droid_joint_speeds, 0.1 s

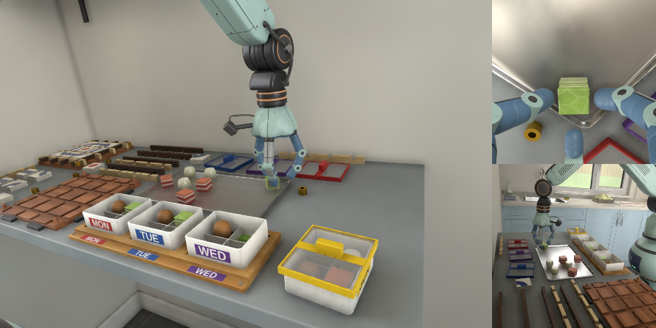R joints -2 38 89 0 46 -21, 541 24 893, -1 0 -100, 92 39 -1, 41, tips 0 -29 147, 25 15 147, -24 14 147. Torso joints 279. Base. Camera 63 -368 1146, 66 67 -34, 68 -73 -11

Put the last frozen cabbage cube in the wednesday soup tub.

[0.00, 0.01, -0.01, 0.00, 0.00, 0.00, 0.72, 0.000, 0.033, 0.000, -0.023, -0.007, -0.002, 0.027, -0.015, 0.000, 0.000, 0.000, 0.000, 0.00]
